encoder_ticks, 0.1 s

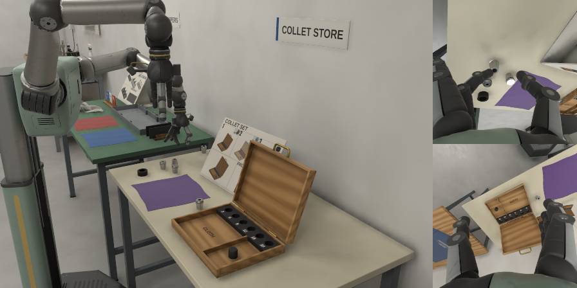R joints -16 147 12 84 -83 55 13, 481 -468 486, 0 0 -100, 0 100 0, 126, tips 0 -75 145, 23 74 147, 0 74 147, -23 74 147. L joints 101 45 -118 93 -60 12 -89, 569 254 119, 3 -18 -98, 67 -73 16, 42, tips 0 30 145, 23 -101 131, 0 -29 146, -23 -101 131. Torso joints 791. Base. Camera 485 -1627 788, 13 93 -34, 99 -14 -1
1865,3720,2184,3000,1108,2674,2190,126,0,-75,145,23,74,147,0,74,147,-23,74,147,3196,2563,704,3104,1365,2188,1032,42,0,30,145,23,-101,131,0,-29,146,-23,-101,131,791,0,0,2048

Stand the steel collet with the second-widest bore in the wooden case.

1865,3720,2184,3000,1108,2674,2190,126,0,-75,145,23,74,147,0,74,147,-23,74,147,3143,2580,730,3021,1373,2334,1045,42,0,31,145,23,-104,128,0,-29,147,-23,-104,128,791,0,0,2048
